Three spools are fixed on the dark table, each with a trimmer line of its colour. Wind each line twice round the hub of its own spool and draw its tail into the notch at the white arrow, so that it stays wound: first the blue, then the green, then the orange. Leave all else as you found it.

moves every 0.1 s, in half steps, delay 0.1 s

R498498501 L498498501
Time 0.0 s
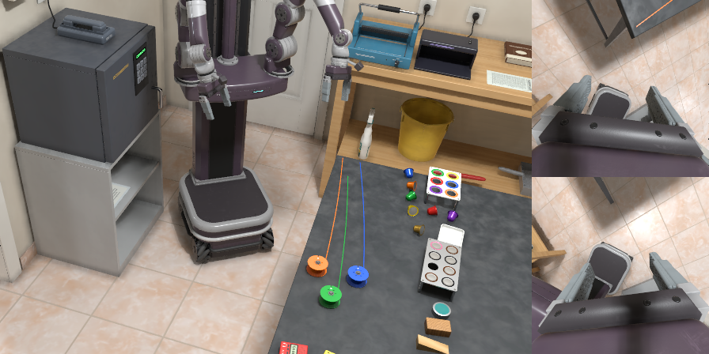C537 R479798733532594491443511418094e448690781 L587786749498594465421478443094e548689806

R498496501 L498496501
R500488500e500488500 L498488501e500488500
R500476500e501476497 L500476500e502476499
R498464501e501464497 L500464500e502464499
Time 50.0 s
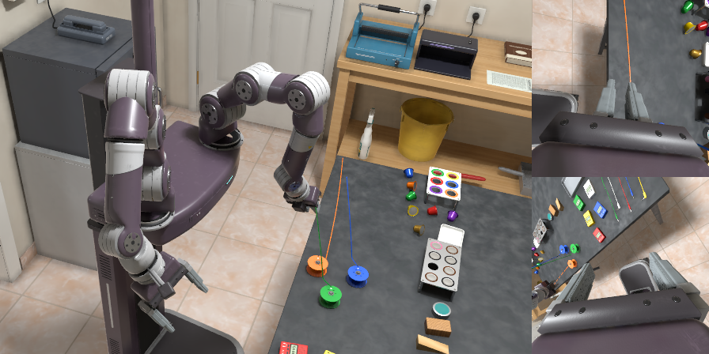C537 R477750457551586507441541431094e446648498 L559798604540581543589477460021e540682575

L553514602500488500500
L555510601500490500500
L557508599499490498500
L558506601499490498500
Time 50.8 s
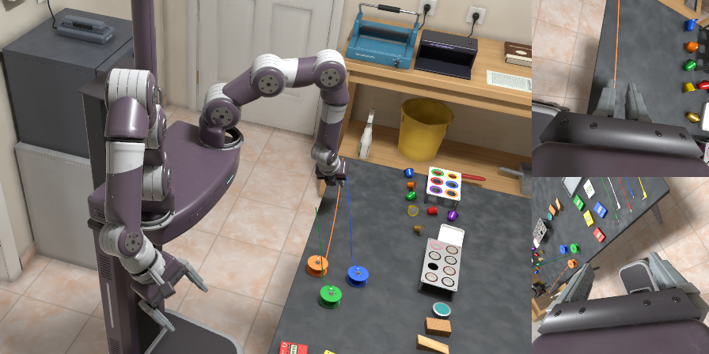C537 R478750458551586507441541431094e446648498 L582803644532582547594478475021e555687616

hold
hold
hold
hold
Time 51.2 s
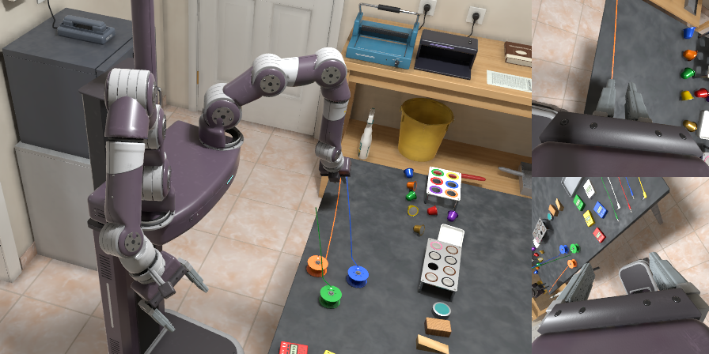C537 R477750458551586507441541431094e446648499 L584803647532582547594477475021e556687619

L500498500
Re500498500 Le484502499
Re500496500 Le474504498
Re500496500 Le469506497
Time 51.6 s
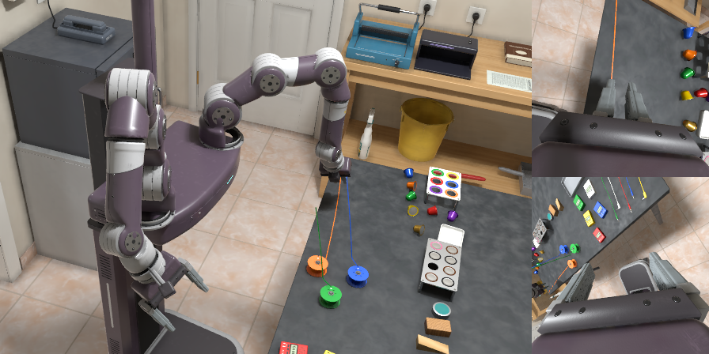C537 R478750458551586507441541431094e446648498 L584803647532582547594477475021e555687618

Re499496498 Le469506497
Re501496497 Le467508498
Re501496497 Le464508498
Re501496497 Le464510498
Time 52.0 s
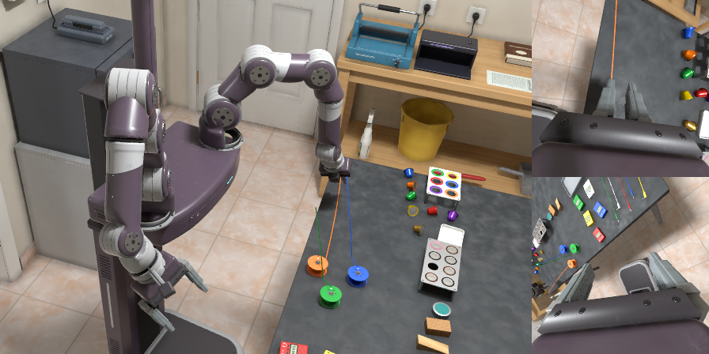C537 R477750458551586507441541431094e446647498 L584803647533582547594477475021e548689618

Re501496497 Le464510498
Re501498497 Le463512499
Re501500497 Le462514497
Re499500498 Le462514497
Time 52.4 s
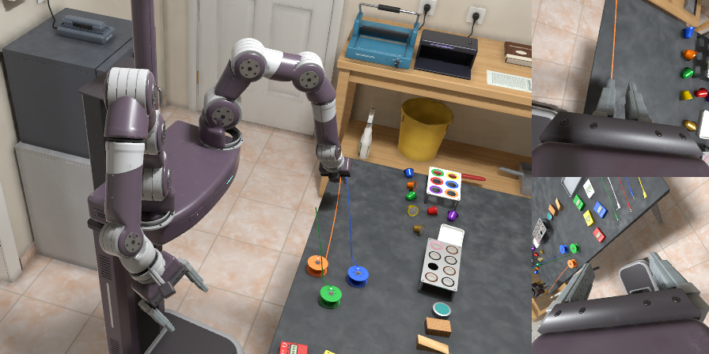C537 R477750458551586507441541431094e446647497 L584803647532582547594477475021e541691617

Re502500499 L498498501e464516498
Re502500499 Le464516498
L499510506493500505500e481516508
L502536510475500517500
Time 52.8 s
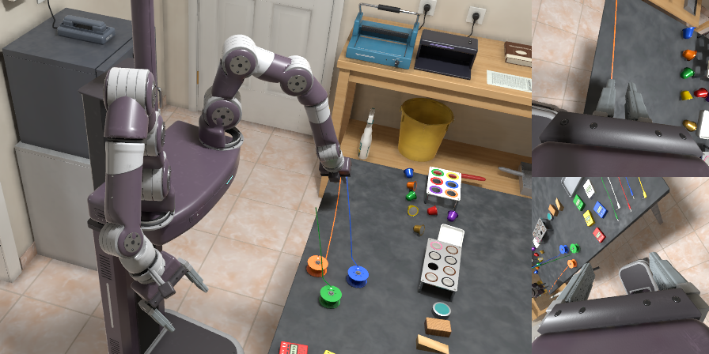C537 R477750458551586507441541431094e446646497 L584803647532582547594477475021e533694617

L506554515464500525500
L506552513463500523500
L503540508468500520500
Re500498500 L501530504471500518500e571498553
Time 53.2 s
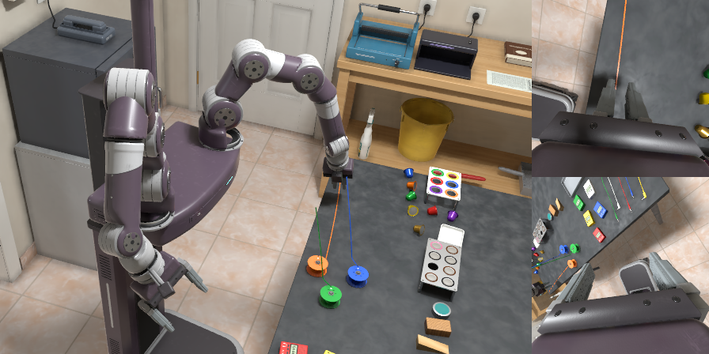C537 R477750458551586507441541431094e446647498 L585812649520594529597486479021e544696626

Re500496500 L498524501474500518500e560502548
Re500498500 L498518501477500516500e546506541
Re500502500 L497518499479500515500e530514536
Re500508510 L499518498477500513500e514510520
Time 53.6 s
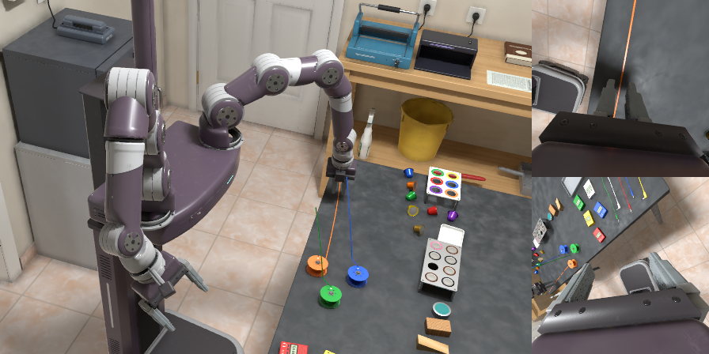C537 R478750458551586507441541431094e446647497 L585818650506599511598496482021e557696636

L501518497485500506500e506524520
L501520497493500500500e503522508
L502516499
L502510499
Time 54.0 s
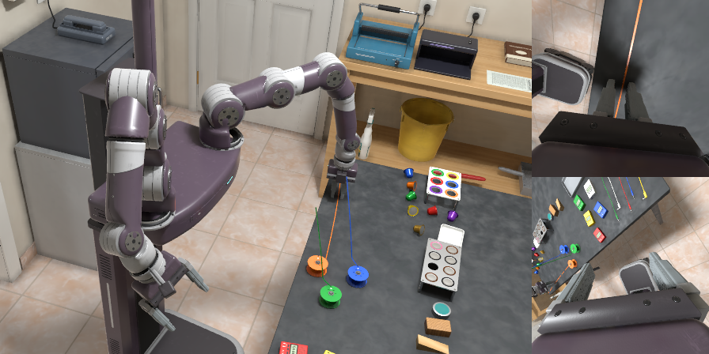C537 R478750458551586507441541431094e446648499 L584823649500600500598500482021e559701640

L500506500
hold
hold
L500506500500500500479
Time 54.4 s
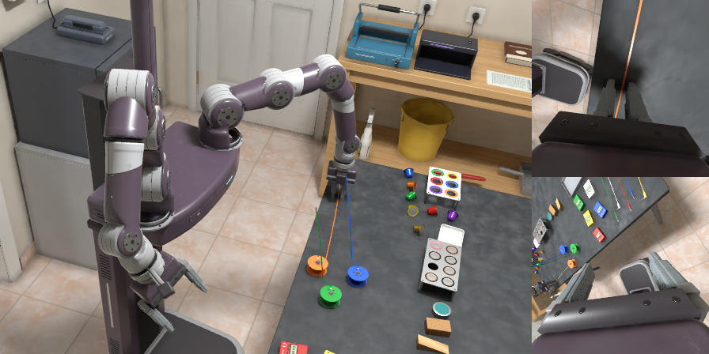C537 R477750458551586507441541431094e446648499 L584824649500600500598500482021e559702640

hold
hold
L503500501500500500505
hold
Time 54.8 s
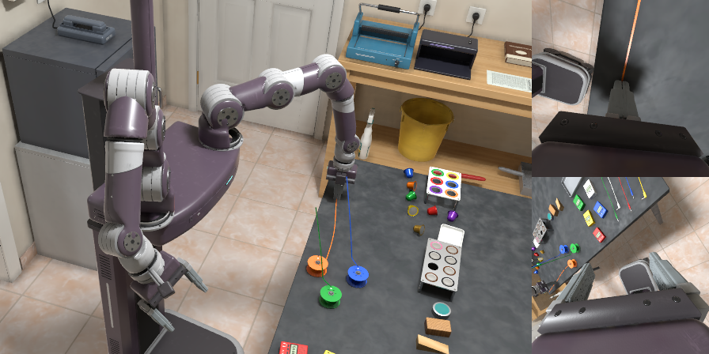C537 R477750458551586507441541431094e446648499 L584824649500600500598500482000e559702640

L501500502
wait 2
L500502500
L498502501503500498500
L492488498509504496500
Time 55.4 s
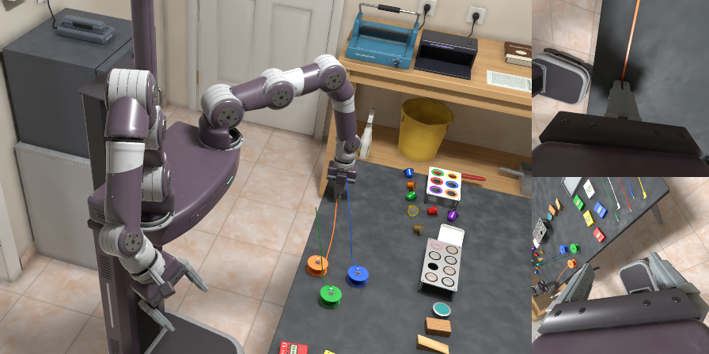C537 R477750458551586507441541431094e446648499 L585824649500600500598500482002e559702640

L483474497517510496500
L481462494519512496500
L477460492519514496500
L472464488519516496500
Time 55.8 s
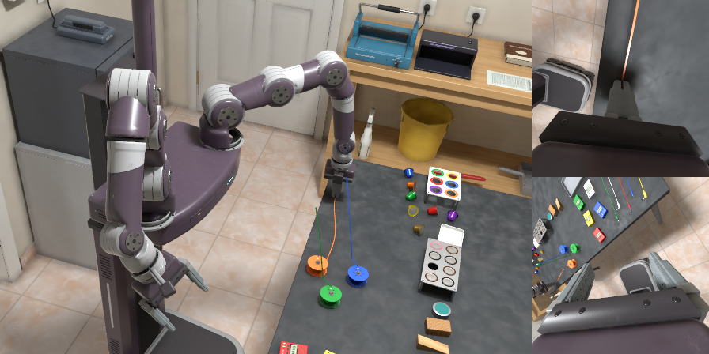C537 R478750458551586507441541431094e446648499 L582820649503600509597500477002e559696636

L464468483519516496500
L460472484518516495500
Re500498500 L448472478521520495500e447480452
L430470469527526496500
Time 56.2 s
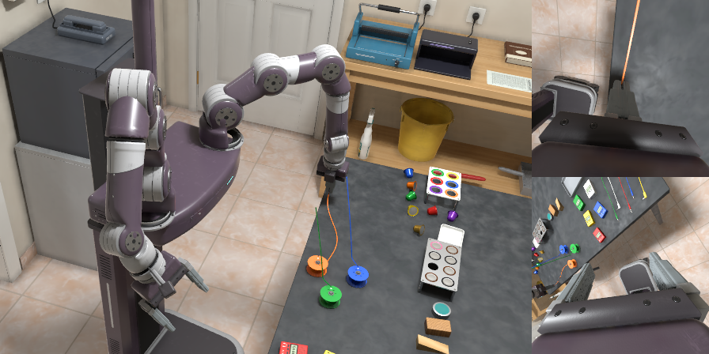C537 R478750458551586507441541431094e446648499 L575813646508597522594500466002e554689629

L415472454529532497500
L411476445527534496500
L413482438524532496500
L416486432521532495500
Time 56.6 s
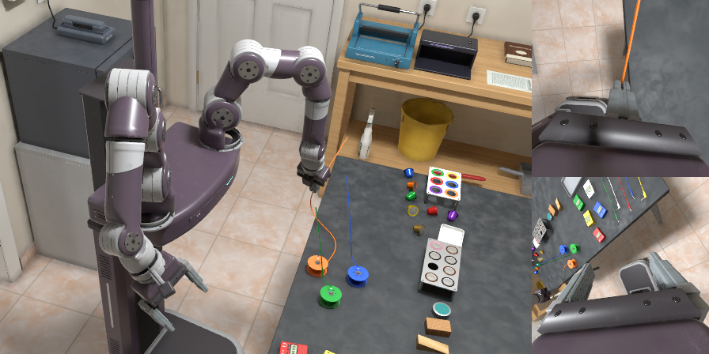C537 R477750458551586507441541431094e446648499 L560807637518591538584505447002e540686615

L419490425518530497500
L420492419517528503500
L422496415514526510500
L427500409514522517500
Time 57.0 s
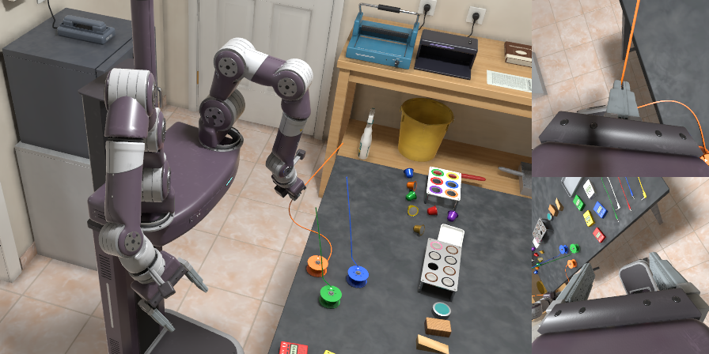C537 R477750458551586507441541431094e446648499 L543804622529584545571512431002e529687593

L436502404511520519500
L445504399510518518500
L453504397506516513500
L456502392503512508500
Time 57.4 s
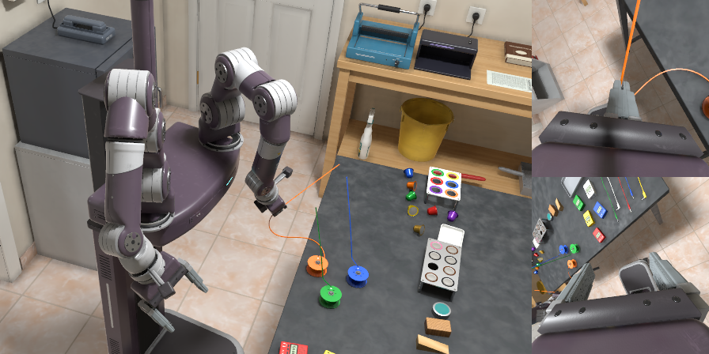C537 R477750457551586507441541431094e446648499 L530804602529583549558525423002e517688568

L467502418501508504500
L483502461
hold
L499502503497500502500
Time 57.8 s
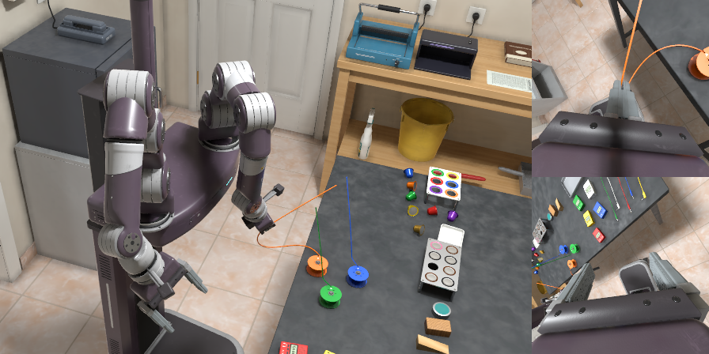C537 R477750457551586507441541431094e446648499 L524804586530582549552529420002e507688555

hold
hold
L497498492
L491500455498500494500
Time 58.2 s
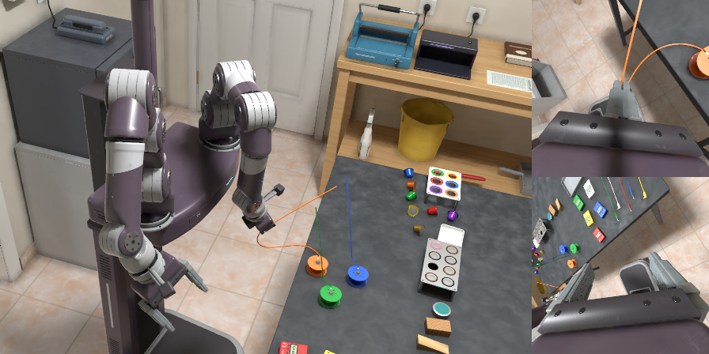C537 R477750457551586507441541431094e446648499 L524805586529583548552528419002e507687556

L485504415495502489500
L488508391490502482500
L500510391485504479500
L524512401480504475500
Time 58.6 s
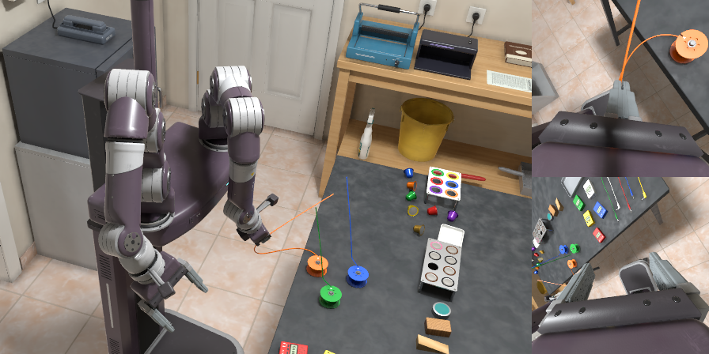C537 R477750457551586507441541431094e446648499 L521805571536582545553521418002e499689550

L547516416476504473500
L563518444475506474500
L572518467472508473500
L577520481468508476500
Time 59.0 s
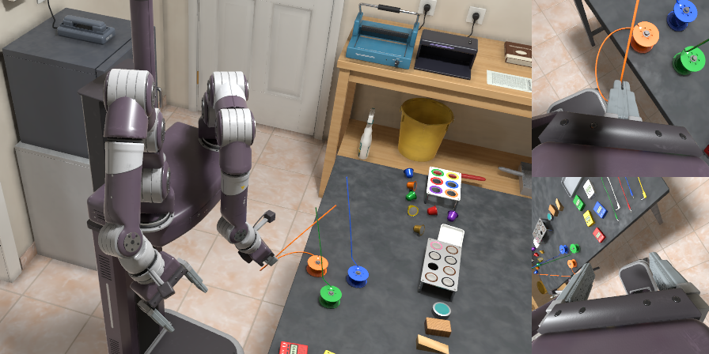C537 R477750457551586507441541431094e446648499 L529809553552579532552500415002e497695547

L574522488466506480500e539530517
Re500500500 L574524495463506482500e545532527
L576526501463508485500
L574522502460508489500
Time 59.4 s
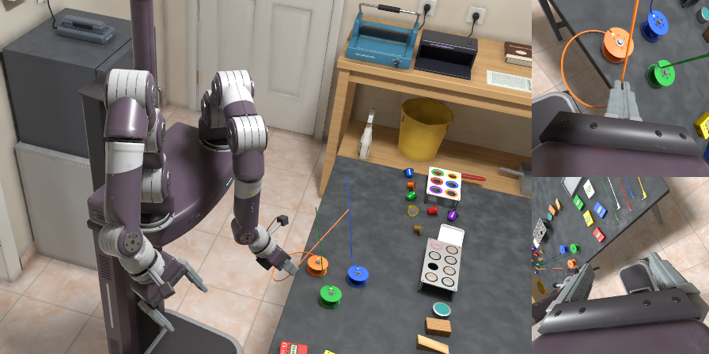C537 R477750457551586507441541431094e446648499 L545814550565575512547473416002e505701551

L573516500463506492500
L577508502468506493500
L581502512477504494500
L577496527488502494500
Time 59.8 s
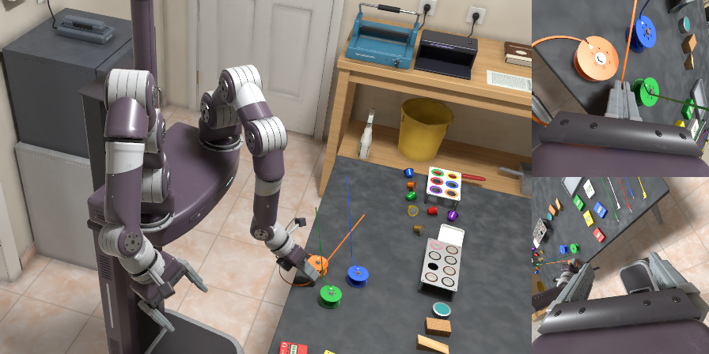C537 R477750457551586507441541431094e446648499 L561817550570571491541450423002e517708561

L570490544499498491500
Re500498500 L555486562513494491500e528500537
L536484573524488493500
L510484581531486496500
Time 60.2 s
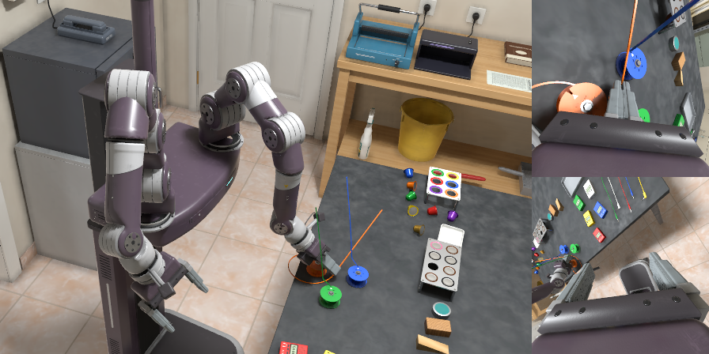C537 R478750457551586507441541431094e446648499 L576816557573568491539447424002e526709569

L490484585533484499500
L469482582534484503500
L459480577535484508500
L472486583534486513500
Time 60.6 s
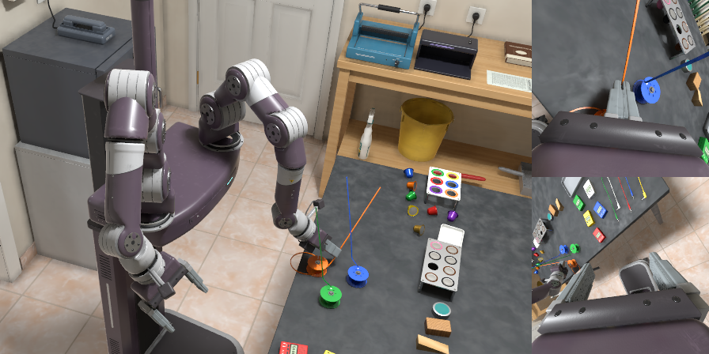C537 R477750457551586507441541431094e446648499 L575813573573567513546465419002e527705570

L496494593531490517500
L510500605526496521500
L509504615519498524500
L502506618514498524500
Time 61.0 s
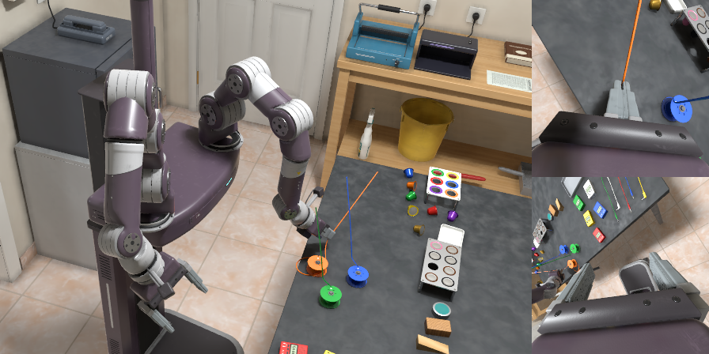C537 R477750457551586507441541431094e446648499 L572811591564570531554488416002e532702575

L487508611510500525500
L448508575507500524500
L406506533506498523500
L390504496507496517500
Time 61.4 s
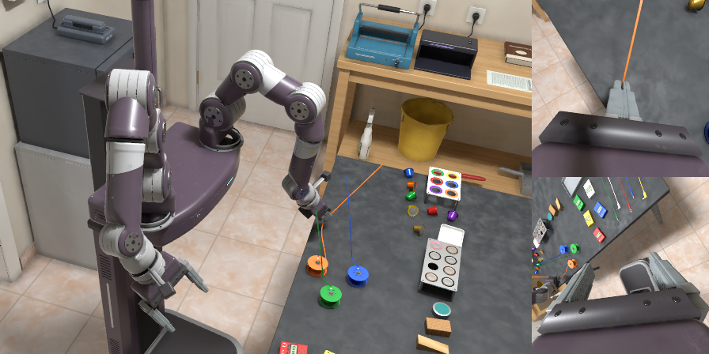C537 R478750458551586507441541431094e446648499 L569813612550578536554504416002e539699590

L393504479505498514500
L430502483
hold
hold
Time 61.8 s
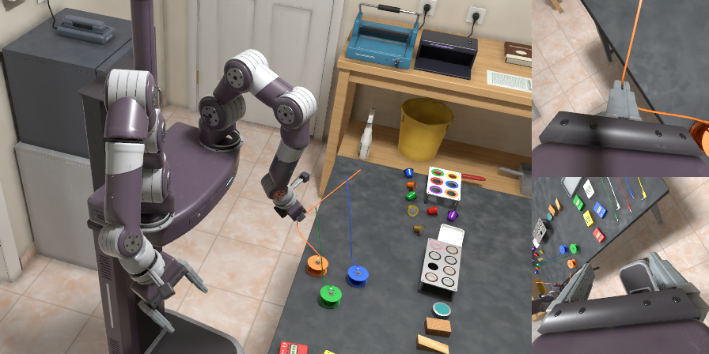C537 R477750457551586507441541431094e446648499 L549814609543582539554511417002e532698581

hold
hold
hold
L457498474503500505500
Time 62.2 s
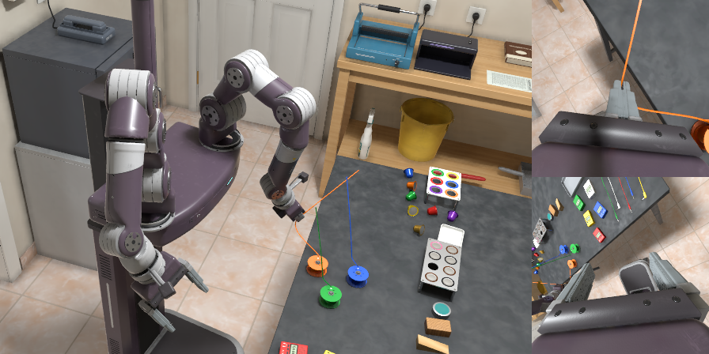C537 R478750457551586507441541431094e446648499 L549814609542582539555512417002e532698581

L422496447507502510500
L414494426509502513500
L424494414507502514500
L434496405
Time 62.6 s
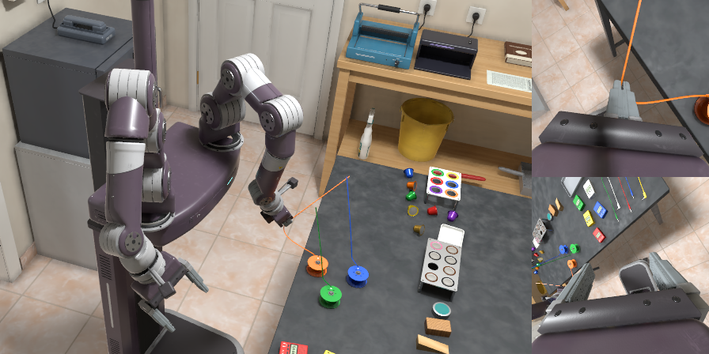C537 R477750457551586507441541431094e446648499 L538813600538582542553518417002e521697567

L445498399
L460498396498502497500
L474498389494502492500
L496498386490504485500
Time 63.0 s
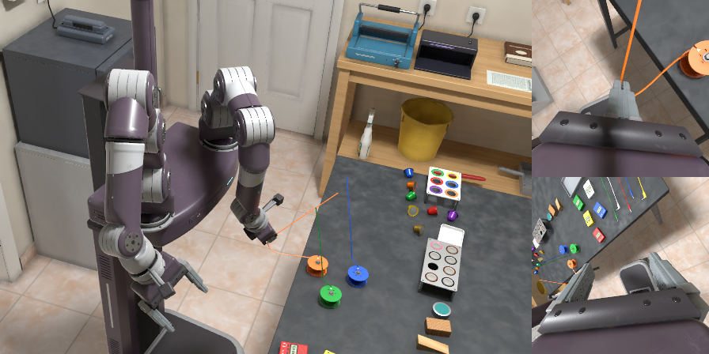C537 R477750457551586507441541431094e446648499 L526812579538582543552520417002e505696551

L519498390484504480500
L538502411478504476500
L551506430473506475500
L559510455468506476500
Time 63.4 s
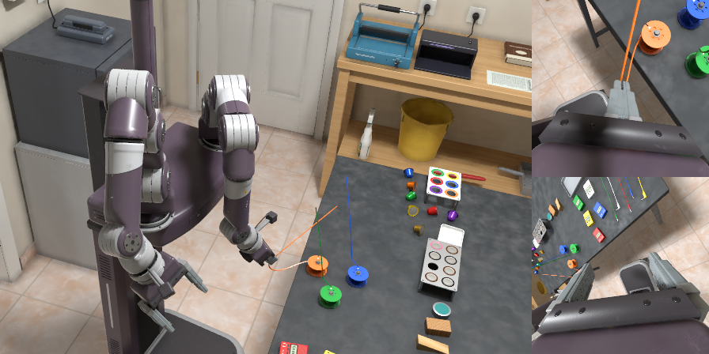C537 R477750457551586507441541431094e446648499 L529812557550579535552504415002e498698546

L563510468465506478500
L568512482464506483500e539518521
L573514493462506487500
L574516502460506491500
